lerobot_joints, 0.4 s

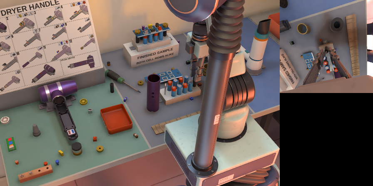R joints 1 28 -20 126 19 28 54, 396 -122 89, 0 -1 -100, -100 0 0, 21. Torso joints 345. Base. Camera -633 562 1125, 67 -29 -68, -39 -92 0
{"j1.pos": 0.8, "j2.pos": 28.4, "j3.pos": -19.9, "j4.pos": 125.8, "j5.pos": 19.5, "j6.pos": 28.3, "j7.pos": 54.0, "grip.pos": 15, "t1.pos": 345.2, "forward.pos": 0.0, "left.pos": 0.0, "turn_left.pos": 0.0}

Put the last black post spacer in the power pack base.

{"j1.pos": -9.1, "j2.pos": 26.0, "j3.pos": -19.8, "j4.pos": 123.6, "j5.pos": 15.8, "j6.pos": 32.3, "j7.pos": 60.1, "grip.pos": 15, "t1.pos": 345.2, "forward.pos": -0.1, "left.pos": 0.0, "turn_left.pos": 0.0}
